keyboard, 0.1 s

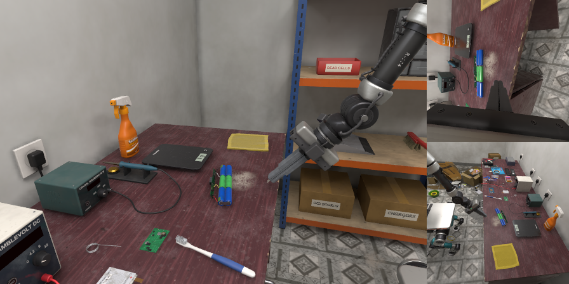R 161 394 669, -66 74 17, 71 68 -18, 0. Camera 440, -1 39 92, 100 3 0

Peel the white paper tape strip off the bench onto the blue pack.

> a20 r3 w10 q1 l2 x1
